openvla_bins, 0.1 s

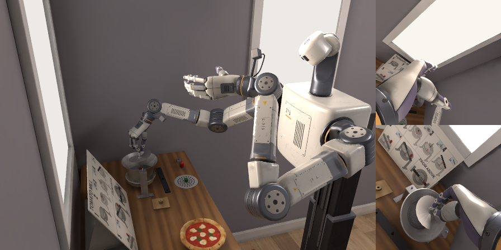R -235 117 1584, 0 91 42, -79 26 -55, 1, tips 15 37 125, 23 52 125, 6 53 125, -10 43 56, -22 42 51. L 49 -165 1054, -46 -41 79, 88 -34 33, 96, tips 15 12 123, 21 -106 124, 4 -106 125, -13 -107 122, -28 -104 102. Camera 965, 0 -91 -42

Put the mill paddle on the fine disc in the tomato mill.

129 132 129 127 121 127 0 128 128 128 128 128 128 128 128 128 128 128 128 128 128 128 128 128 128 128 128 128 255 128 128 128 128 128 128 128 128 128 128 128 128 128 128 128
